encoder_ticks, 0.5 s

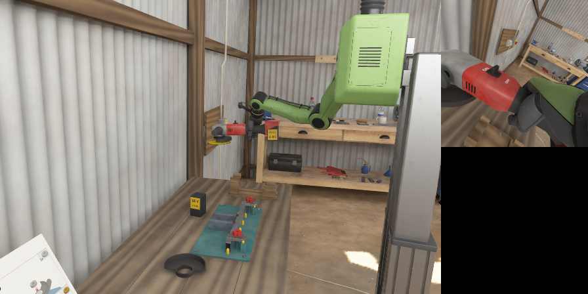R joints 20 35 83 -85 74, 543 -496 1091, 16 3 -99, 21 -98 1, 3, tips 15 35 122, 21 59 123, 4 47 122, -12 53 120. Torso joints 942. Base. Camera 70 1144 1405, 35 -91 -21, -93 -36 2
2281,2444,2993,1079,2889,3,15,35,122,21,59,123,4,47,122,-12,53,120,942,0,0,2048

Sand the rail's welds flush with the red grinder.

2275,2443,3005,1086,2873,0,17,57,114,21,50,121,4,47,121,-12,53,120,943,0,0,2048
